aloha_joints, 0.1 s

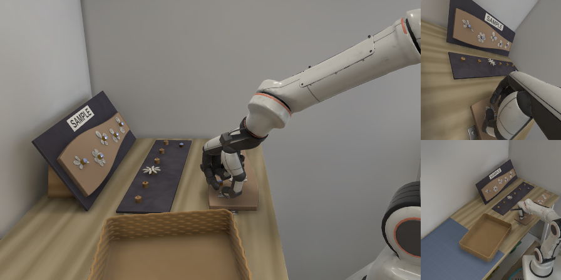R joints 69 -18 139 -35 29 33, 191 -418 25, 0 -2 -100, 4 -100 2, 4, tips 25 48 154, 25 86 156, 9 61 105, -14 57 93, -30 56 84. Torso joints 321. Base. Camera 699 259 482, -54 -77 -35, -82 58 -1
[1.211, -0.318, 2.428, -0.616, 0.501, 0.578, 0.03, 0.025, 0.048, 0.154, 0.025, 0.086, 0.156, 0.009, 0.061, 0.105, -0.014, 0.057, 0.093, -0.030, 0.056, 0.084, 0.321, 0.000, 0.000, 0.000]

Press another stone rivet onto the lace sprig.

[1.211, -0.305, 2.442, -0.637, 0.475, 0.617, 0.03, 0.025, 0.048, 0.155, 0.025, 0.085, 0.156, 0.009, 0.062, 0.105, -0.014, 0.057, 0.094, -0.029, 0.056, 0.084, 0.321, 0.000, 0.000, 0.000]
